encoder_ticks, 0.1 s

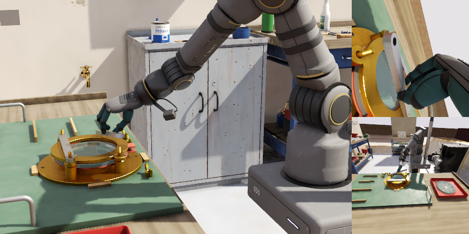R joints -15 20 -58 126 125 31 -155, 458 -273 104, 25 -43 -87, 96 3 27, 9, tips 13 27 104, 17 53 106, 4 44 102. Torso joints 530. Base. Camera 644 873 476, -28 -92 -29, -95 30 -1
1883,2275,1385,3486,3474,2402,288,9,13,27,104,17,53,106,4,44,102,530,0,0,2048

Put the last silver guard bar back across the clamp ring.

1977,2304,1451,3379,3163,2411,638,0,14,47,95,17,31,97,4,44,102,530,0,0,2048
